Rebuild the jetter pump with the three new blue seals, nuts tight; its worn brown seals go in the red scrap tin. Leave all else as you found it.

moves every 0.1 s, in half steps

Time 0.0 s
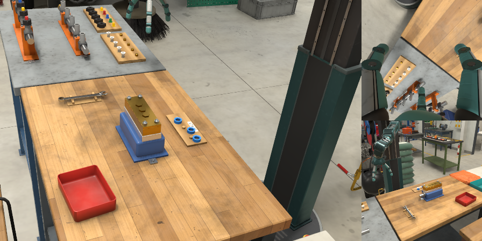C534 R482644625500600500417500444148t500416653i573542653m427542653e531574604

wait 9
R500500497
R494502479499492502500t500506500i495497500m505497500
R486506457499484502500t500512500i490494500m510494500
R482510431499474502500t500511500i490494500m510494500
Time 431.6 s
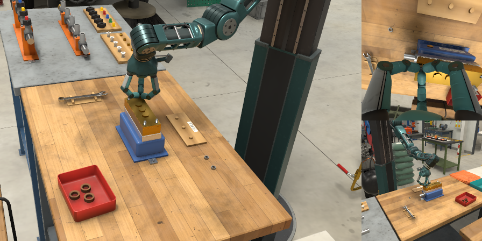C534 R482674537497600504506504400008t500486637i510506637m489506636e538614556

R500502500500460500500t500497500i503502500m497502500
R500502500500428500500t500496500i503502500m497502500
R502500501500402500500
R502500501500390500500t500499500
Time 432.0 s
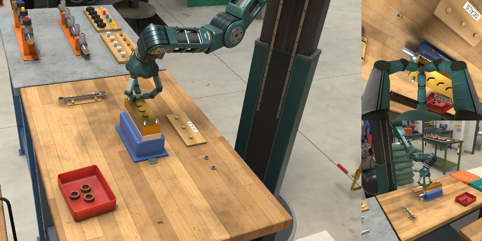C534 R482674537496600502553504415016t500482637i513508637m486508636e547623560

R502500501499388502500t500501500i501501500
R500500503499390502500
R500500503500390500500t500501500
R499500502500390500500
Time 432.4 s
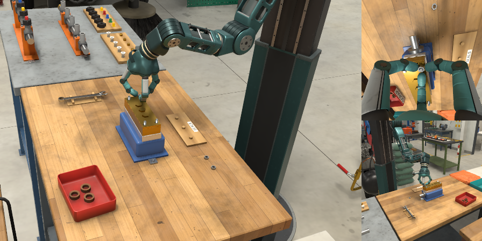C534 R483674537496600498598504483017t500483637i514508637m486508636e556632570

R499500502499396502500
R499498502499436502500
R500500500500478500500
R498502499500496500500
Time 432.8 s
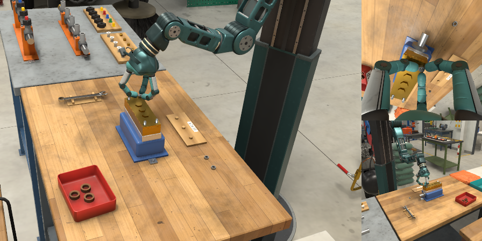C534 R482674537497600496595504532016t500483637i514508637m486508636e557634575

hold
hold
R502502501t500503500i497498499m502499500
R502502501501502498500t500505500i495497499m504498500
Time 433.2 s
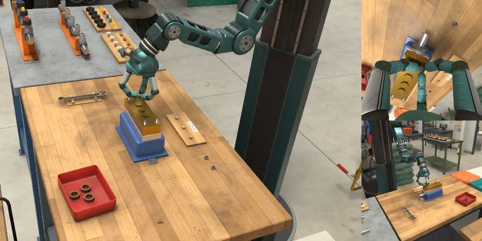C534 R482674537496600496595505532015t500484636i514508637m486508636e557634575

R500502500501504498500
R501502498500506500500t500499500i499500500m504498500
R501502498500520500500t500500499i499499499m500500499
R501502498500540500500t500504497i495497496m504498497
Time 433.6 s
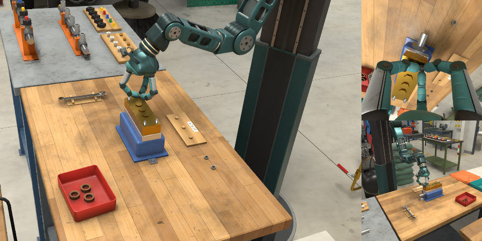C534 R482674537496600497597504525010t500486636i512507637m489506636e557634575

R501502498501570498500
R501502498501596498500t500504498i495497497m503498498
R501502498500608500500
R501502498500610500500t500504498i494496497m504497498
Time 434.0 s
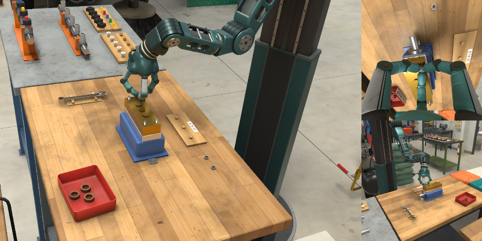C534 R482674537496600499596504471009t500487636i511507636m489506636e554630568

R501502498500612500500t500505498i494496496m505497497
R501502498503612500500t500506497i493496495m506497496
R501502498501610498500
R501502498501602498500t500506496i492495494m507496495
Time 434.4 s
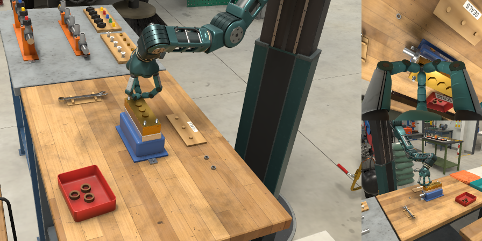C534 R482674537496600503533504406009t500487636i511506636m489506636e543620558

R501502498501564498500
R503502500501522498500t500507496i491494493m508495494
R502502501500504500500t500508494i492494493m509495493
hold
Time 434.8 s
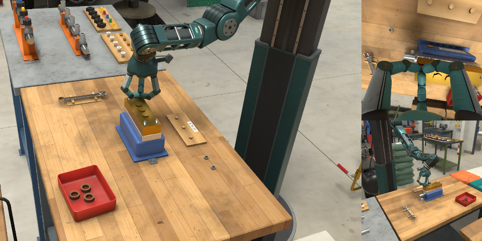C534 R482674537497600504504505400008t500487636i509505636m489506636e538614556

Rt500509494i491494493m510494492
Rt500507495i493495494m508495494
Rt500502498i497498498m503498498
R500504500500494500500t500499500i501500500m499500500
R500504500500478500500t500498500i501501500m499501500
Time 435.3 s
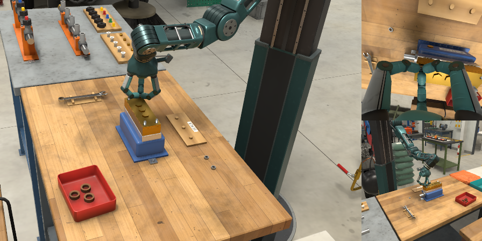C534 R482674537497600504508505400008t500486636i510506635m489506635e539615556

R500504500500458500500t500497500i502501500m498501500
R500502500500428500500i502501500m498501500
R500500500499400502500i502501500m498501500
R502500501500390503500
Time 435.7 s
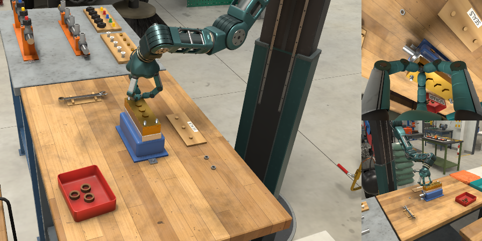C534 R482674537495600502563504422014t500484636i512507636m487508635e547624561

R502500501502388501500
R499500502503388500500
R499500502503388500500
R499500502503388500500m501500500
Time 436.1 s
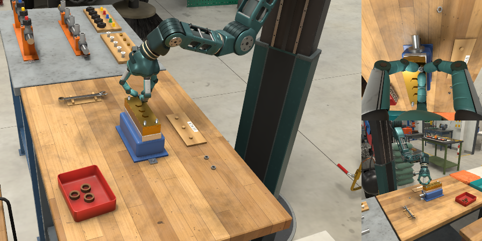C534 R483674537495600499600505495014t500483636i512507636m486508636e556632570

R499500502503396500500i501501500
R499498502502436501500
R500500500
R500502500500496500500
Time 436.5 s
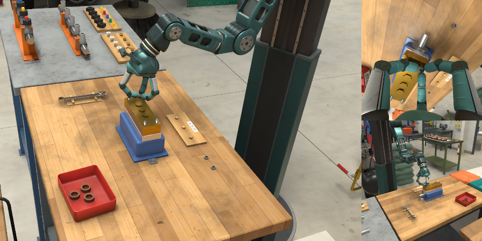C534 R482674537495600498594505534014t500484636i513508636m487508635e558634575

Rm499500501
Rt500500501
Rt500502501i498499501m501499501
R500502500500502500500t500504501i497498501m504498501
Rt500505500i496498500m504498500
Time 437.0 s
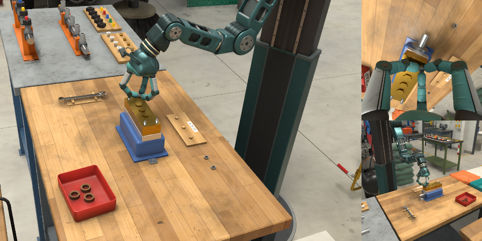C534 R482674537495600498594505534012t500486636i512507636m488507637e558634575

R501502498500502500500t500502500i499500500m505497500
R501502498500506497500t500503497i495497496m505497496
R501502498500522497500
R500504500498542499500
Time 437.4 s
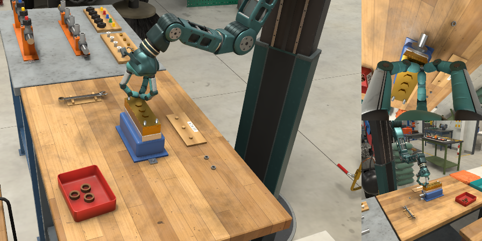C534 R482674537496600498596505526009t500487636i512507636m490506637e558633574

R501502498497572497500t500503498i495497497
R501502498497598497500
R501502498496610499500t500504498i494497497m505497497
R501502498496612499500t500505498i494496496m506497496
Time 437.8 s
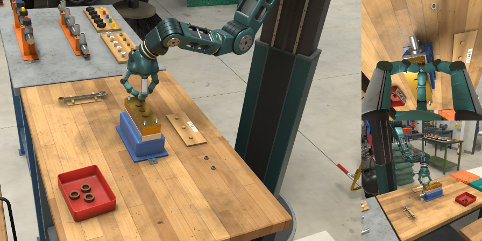C534 R482674537496600498592503461009t500487636i511506636m490506636e554630568

R501502498494612498500t500505497i493496495m506496495
R500502500495612496500
R501502498495612496500t500506496i492495494m508496494
R501502498497604497500
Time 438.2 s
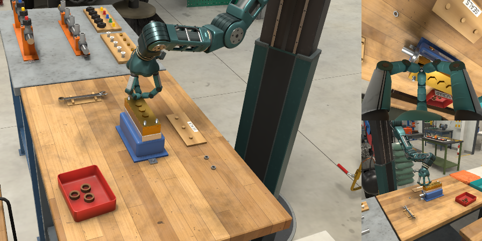C534 R482674537495600497532499405008t500487636i511506636m490506636e544621560

R500500500498564499500t500507496i491494493m509495493
R502500501498524499500
R502502501t500508495i491494492m510494492
Rt500509494i490494492m511493491
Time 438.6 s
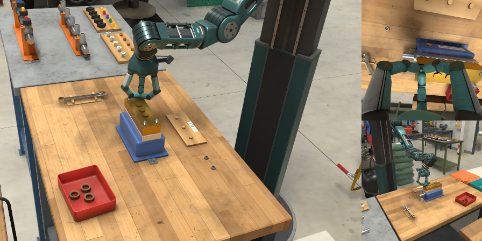C534 R482674537495600497503498400008t500487636i510506636m490506636e540618558

Rt500507496i492495494m509495494
R500502500501498498500t500502499i497498498m503498498
R500502500501494498500t500499500i501500500m499500500
R501502498503478500500t500498500i501501500m499501500
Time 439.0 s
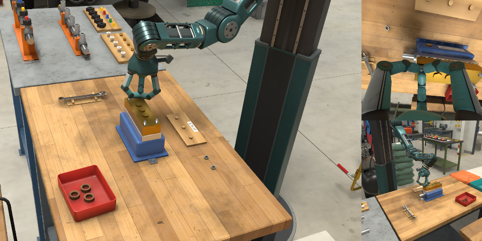C534 R482674537495600498506498400008t500486636i510506636m489506636e540617558

R501502498502458501500t500497500i502501500m498501500
R500502500503428503500i502501500m498501500
R500502500506402505500i502501500m498501500
R502500501508390506500
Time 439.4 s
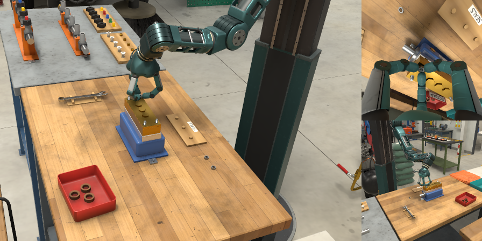C534 R482675537494600498561502421014t500484636i513507636m487507636e548625562

R502500501508388506500
R502500501506388505500
R500500500506388505500
R499500502507388504500i501500500
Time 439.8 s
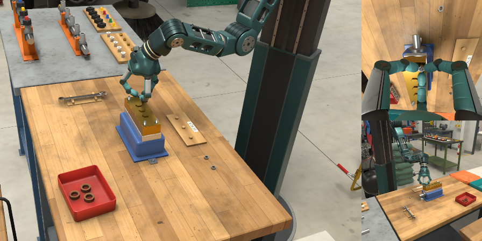C534 R483675537493600498600507494014t500484636i513507636m487508636e558633571

R499500502506394502500
R499500502503434503500
hold
R500500500
